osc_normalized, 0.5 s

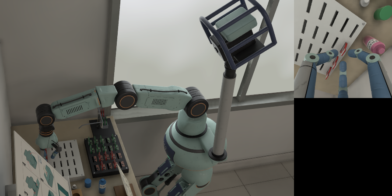R 677 29 87, 0 1 -100, 100 0 0, 26, tips 0 -21 147, 18 11 146, -18 11 147. Base. Camera 751 1260 1383, -31 -74 -60, -95 30 12

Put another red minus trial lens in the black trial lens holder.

[0.021, 0.007, -0.018, 0.000, 0.000, 0.000, 0.63, 0.000, 0.000, 0.000, 0.000, 0.000, 0.000, 0.000, 0.000, 0.000, 0.000, 0.000, 0.000]
